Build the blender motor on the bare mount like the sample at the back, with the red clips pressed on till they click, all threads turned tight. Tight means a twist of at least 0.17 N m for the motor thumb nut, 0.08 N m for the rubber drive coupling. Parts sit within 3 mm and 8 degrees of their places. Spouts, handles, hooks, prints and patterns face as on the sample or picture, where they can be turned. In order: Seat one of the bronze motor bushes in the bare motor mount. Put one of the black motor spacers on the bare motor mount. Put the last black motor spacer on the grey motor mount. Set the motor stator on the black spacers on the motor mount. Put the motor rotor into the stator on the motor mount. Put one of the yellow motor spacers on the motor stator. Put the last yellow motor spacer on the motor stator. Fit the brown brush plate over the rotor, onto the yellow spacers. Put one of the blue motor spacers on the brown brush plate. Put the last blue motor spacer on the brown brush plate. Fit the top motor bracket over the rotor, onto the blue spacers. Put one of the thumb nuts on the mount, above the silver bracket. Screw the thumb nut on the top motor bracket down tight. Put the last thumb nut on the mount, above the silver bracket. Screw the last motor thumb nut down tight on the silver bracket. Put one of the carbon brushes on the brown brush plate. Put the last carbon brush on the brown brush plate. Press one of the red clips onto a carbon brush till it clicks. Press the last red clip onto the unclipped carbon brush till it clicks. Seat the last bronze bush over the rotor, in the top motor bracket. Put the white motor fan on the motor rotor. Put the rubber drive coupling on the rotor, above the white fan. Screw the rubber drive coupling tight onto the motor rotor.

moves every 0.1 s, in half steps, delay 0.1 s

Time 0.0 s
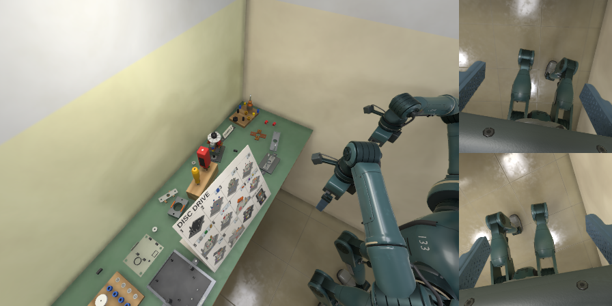C553 R633667382500600500570500571110e703634399 L578659329500600499570500571110e575616255

hold
R500496500 L500496500
R500484500e500484500 L500484500e500484500
R500468500e500466500 L500468500e500466500
R500454500e500456500 L500456500e500456500
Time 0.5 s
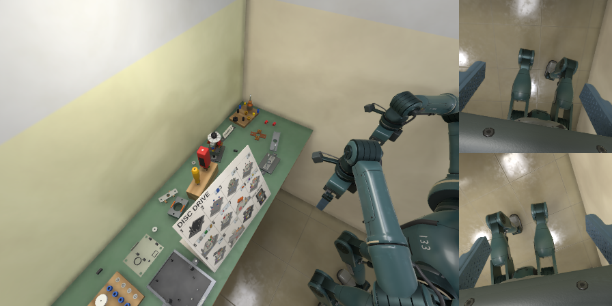C553 R633663382500600500570500571110e703631399 L578655329500600499570500571110e575613255

R500448500e499454497 L500448500e502456501
R500452500e499456497 L500452500e502458501
R500458500e500458500 L500456500e500460500
R500460500e500460500 L500458500e500460500
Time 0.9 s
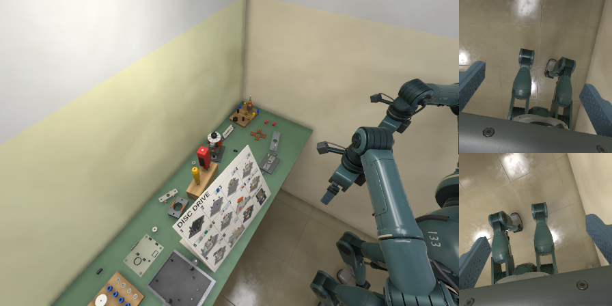C553 R633653382500600500570500571110e703621398 L578644329500600499570500571110e575603256

R500462500e500460500 L500462500e500460500
R500462500e500462500 L500464500e500460500
R500462500e500460500 L500462500e500460500
R500468500e501464503 L500468500e498462499
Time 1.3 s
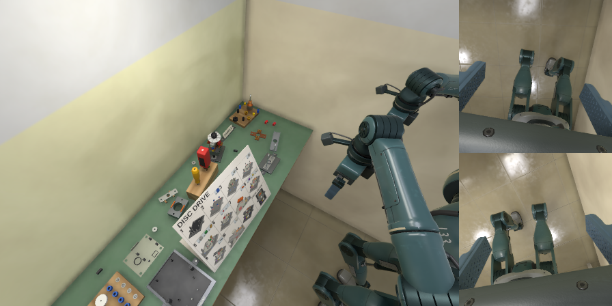C553 R633644382500600500570500571110e703612398 L578635329500600499570500571110e575595256

R500480500e502474504 L500480500e497470498
R500494500 L500494500
hold
hold
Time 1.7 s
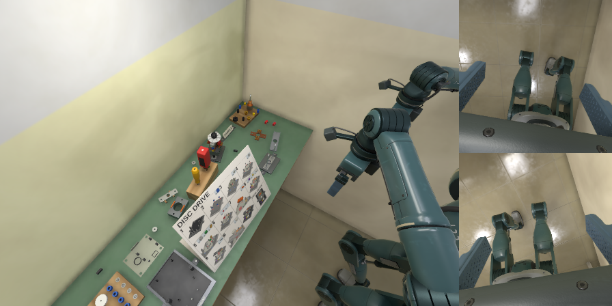C553 R633642382500600500570500571110e703609399 L578633329500600499570500571110e575591255

hold
hold
B502501502
B508503507
B518506514
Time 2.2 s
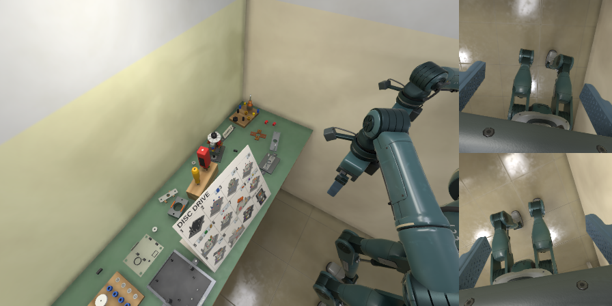C553 R632641382500600500570500571110e701609400 L577633329500600499570500572110e574591255

B528509522
B536512529
B543514534
B550517540
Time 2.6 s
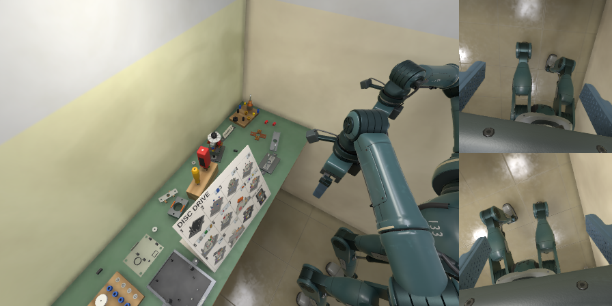C553 R613641385500600500565500576110e677609408 L562633328500600499564500576110e563591254

B555519544
B559521548
B562523551
B563524552
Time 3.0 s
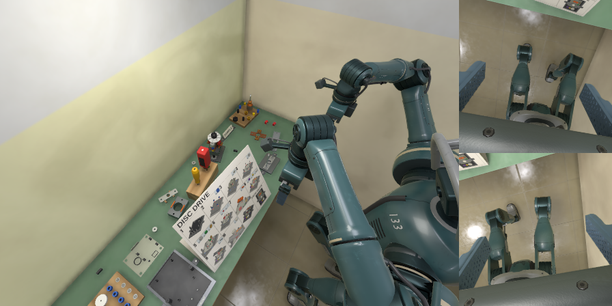C553 R576642387500600500554500584110e634609419 L533633323500600499553500585110e543591249

B563523552
B563522551
B560521549
B556520546
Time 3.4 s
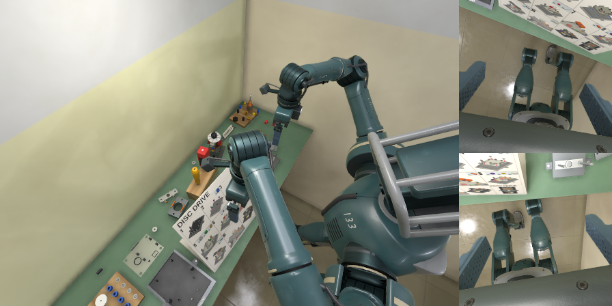C553 R533642382500600500540500592110e587609423 L501633312501600500539500592110e524591241

B551518542
B545516536
B538513530
B530510524
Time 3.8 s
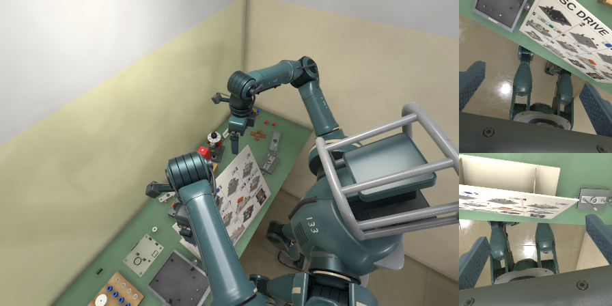C553 R501642373500600500528500596110e552609421 L478633300501600500528500596110e510591233

B521507518
B512504510
hold
hold
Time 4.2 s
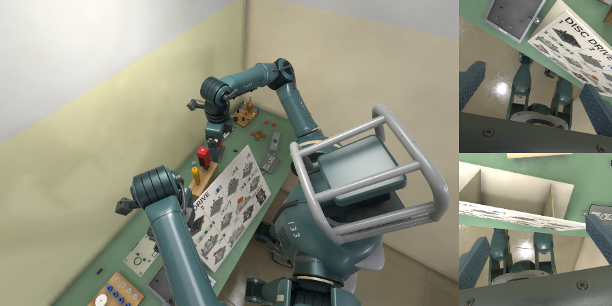C553 R490642369500600500524499597110e541609419 L470633295501600500523500597110e506591230

hold
R499500502
R497500505502504501500
R496500511503512502500
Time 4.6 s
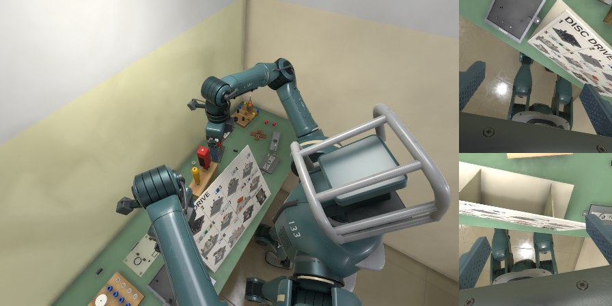C553 R490642369500600501524500597110e542609419 L470633295501600500523500597110e506591230

R494500518504518505500
R492500525506522506500e518490501
R491498534508528507500e523484500
R492496542510536511500e527486502
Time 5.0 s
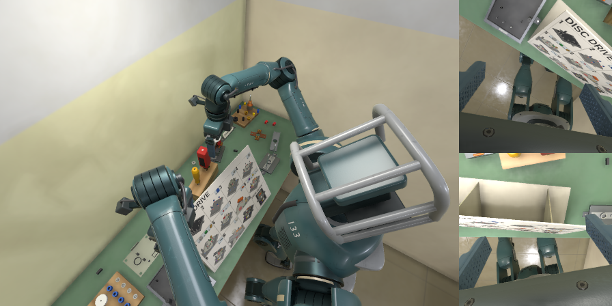C553 R489641374497600505538497592110e545607420 L470633295501600500523500597110e506591230

R492496549511542513500e530486504
R492494558511546513500e535486504
R493492568510552515500e539486504
R496492574509556519500e543488507
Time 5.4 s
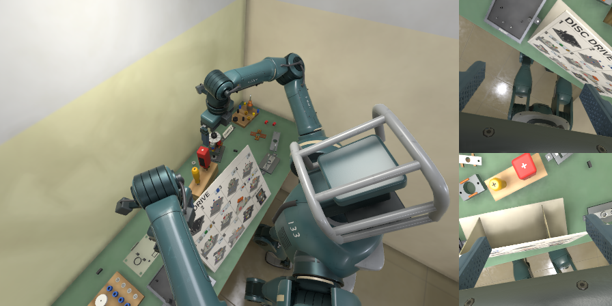C553 R487640386490598515566495575110e553604421 L470633295501600500523500597110e506591230

R501490582510560522500e547488507
R506488589510564522500e551488504
R510488597508566526500e553492505
R516488602509570528500e557496506
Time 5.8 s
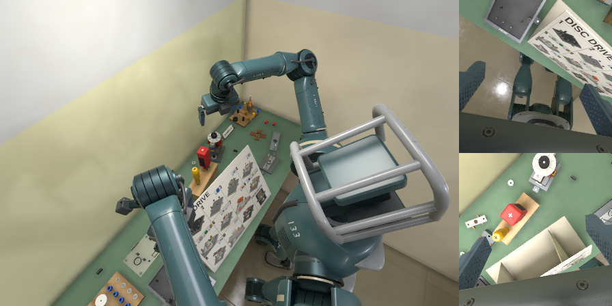C553 R488638404484595528593505536110e564602422 L470633295501600500523500597110e506591230

R523488606508572530500e559498507
R531490609506574534500e561502506
R540494609505574535500e563508507
R546498611502574536500e563512507
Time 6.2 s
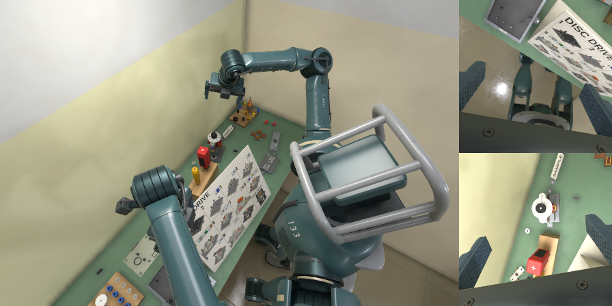C553 R494636428481589542594528483110e577603424 L470633295501600500523500597110e506591230

R552502609502574536500e560516508
R558510606501574538500e558522508
R560518603500572539500e558526508
R561526597498570538500e553530508
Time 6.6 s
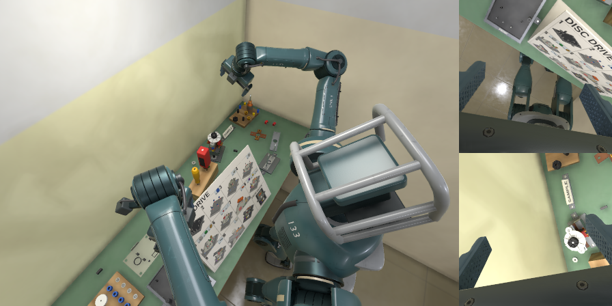C553 R506637451483584552560551438110e591608426 L470633295501600500523500597110e506591230

R561534589498568538500e552534507
R559542581498566538500e546538509
R557548573497562537500e542540508
R552554565497560537500e537540508
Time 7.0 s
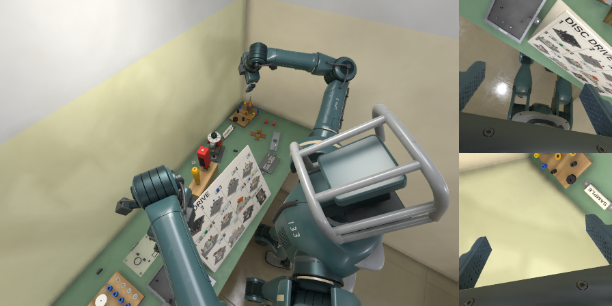C553 R520646470487580558506559420110e601616427 L470633295501600500523500597110e506591230

R544558556495556536500e532544509
R537562547496552535500e526546511
R530564539497548533500e522546510
R523566532495544532500e516542509
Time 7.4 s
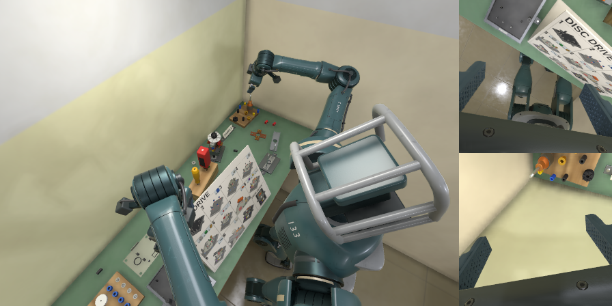C553 R529659482489579561458552425110e607626430 L470633295501600500523500597110e506591230

R515566525493542531500e511542509
R508564518494538529500e508542510
R502560513495534527500e504540509
R498556508496530526500e502536508
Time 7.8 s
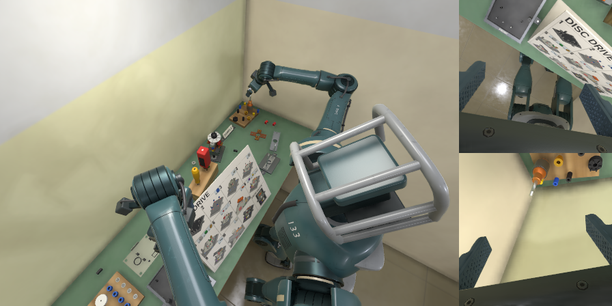C553 R532673487489579561427535441110e609635431 L470633295501600500523500597110e506591230

R492554505497528524500e500532507
R487548502497526524500e495532509
R487544499497522521500e496528507
R485538498496518519500e494522506
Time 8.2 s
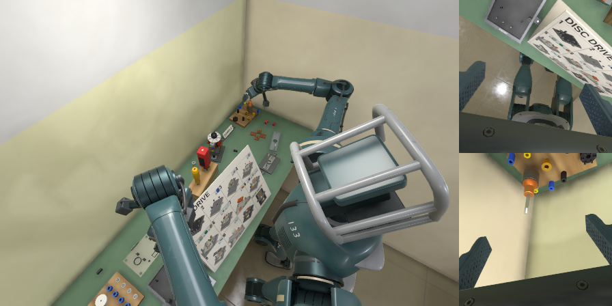C553 R530685488487578561412519457110e609642433 L470633295501600500523500597110e506591230

R486534496497516517500e494522506
R484528495498514515500e494522506
R485524494499512513500e495514504
R487522495498510511500e492514505
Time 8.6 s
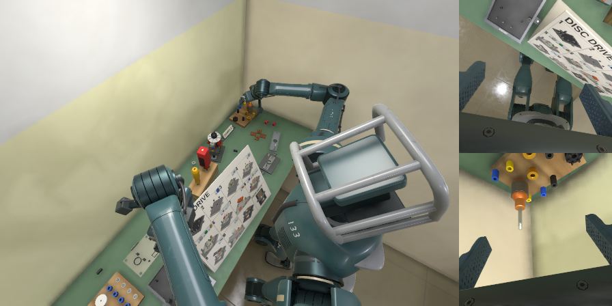C553 R527692487485577562406507468110e607646434 L470633295501600500523500597110e506591230

R490516497498506508500
R492512498498506508500
R495508497
R497504498
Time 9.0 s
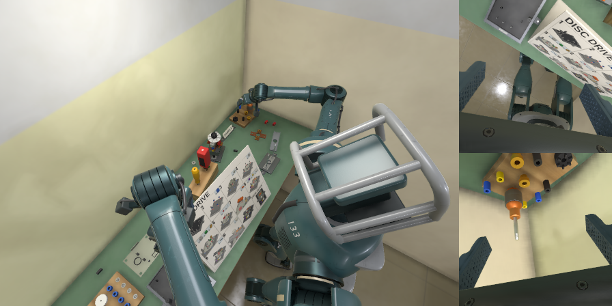C553 R524695487483577562404500473110e606647435 L470633295501600500523500597110e506591230

hold
hold
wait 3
R498500499
R497500498
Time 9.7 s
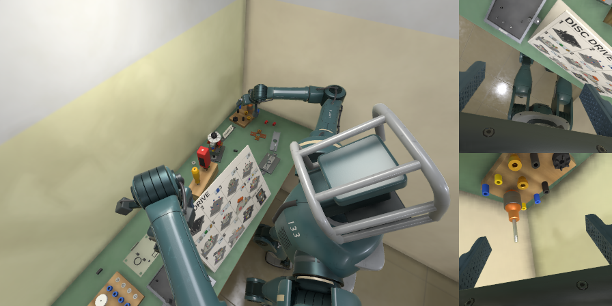C553 R524695486483577562404501473110e606647435 L470633295501600500523500597110e506591230

hold
hold
R501500503499500502460
R500508507499502502460
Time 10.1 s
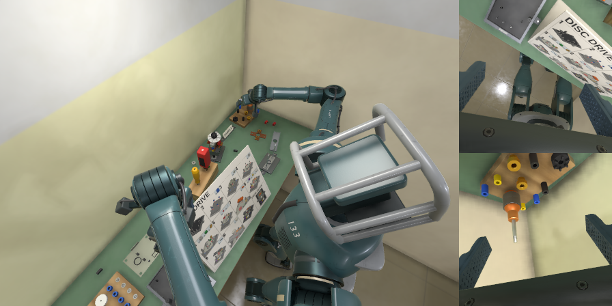C553 R524695486483577562404500473107e606647435 L470633295501600500523500597110e506591230

R501520514497506498460
R501540531492508498460
R502556543489510498460
R502568552488514497460
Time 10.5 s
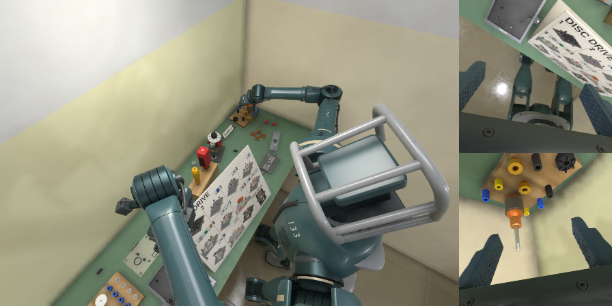C553 R524703493487580558402500479071e602648437 L470633295501600500523500597110e506591230

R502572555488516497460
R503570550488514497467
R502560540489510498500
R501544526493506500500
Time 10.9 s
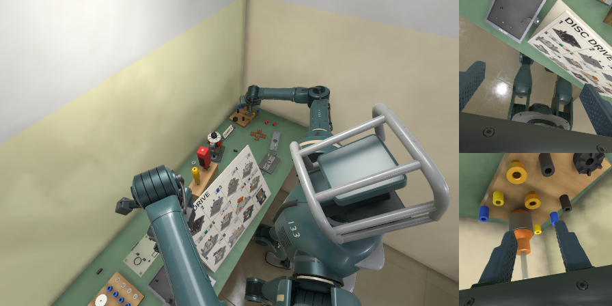C553 R525718503494585552401500489035e591652440 L470633295501600500523500597110e506591230

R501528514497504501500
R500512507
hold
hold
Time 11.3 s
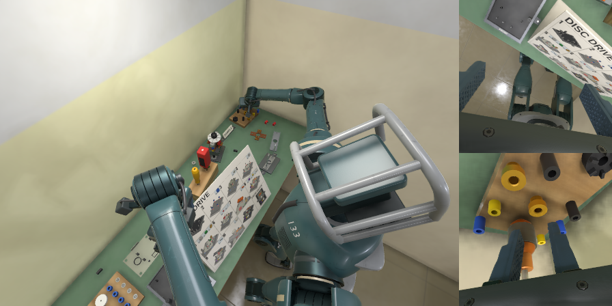C553 R525722505495586551400500491029e589653440 L470633295501600500523500597110e506591230

hold
R498500499500490500500
R493500496500476500500
R487500495500456500500
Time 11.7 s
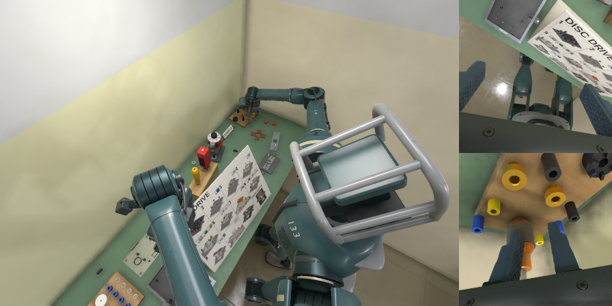C553 R524722505491586550402500482029e591653440 L470633295501600500523500597110e506591230

R482500492500440500500
R483500490500434500500
R481500489500436500500
R486500492501450498500
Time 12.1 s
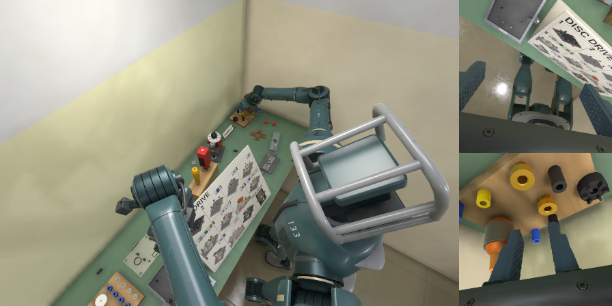C553 R520722503470586540420500440029e595651439 L470633295501600500523500597110e506591230

R491502495501468498500
R497502498500484500500
hold
hold
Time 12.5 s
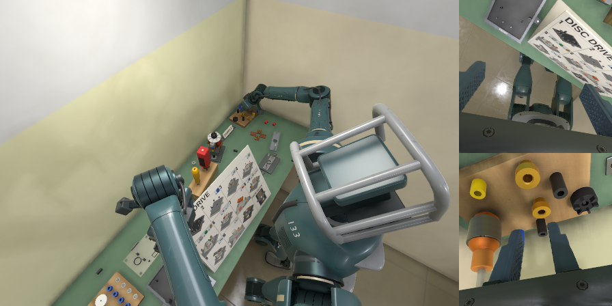C553 R519722502464586535430500428029e595651439 L470633295501600500523500597110e506591230

hold
R498498499500492500500
R495494497500482500500
R491492495500468500500
R490490494500458500500
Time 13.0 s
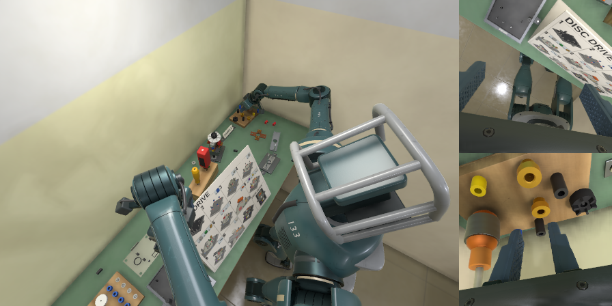C553 R518721502461586532437500422029e595651439 L470633295501600500523500597110e506591230

R491492495500462500500
R493494496500474500500
R498498496500486500500
hold
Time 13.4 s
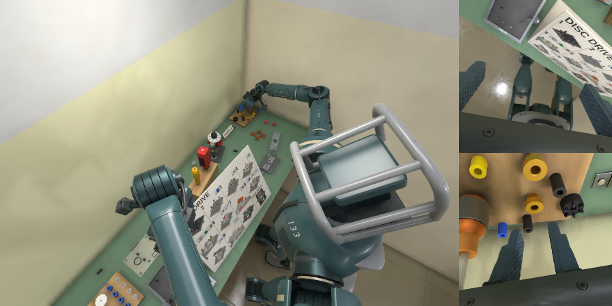C553 R516720501454586521458500409029e594651439 L470633295501600500523500597110e506591230

R502500501
hold
hold
R500504500
